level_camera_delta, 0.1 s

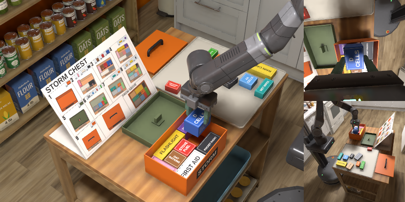R 109 1062 971, 0 100 1, 80 1 -60, 58. Camera 1215, -3 71 70, 100 4 0

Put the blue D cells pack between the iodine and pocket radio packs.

R500534499500500500492
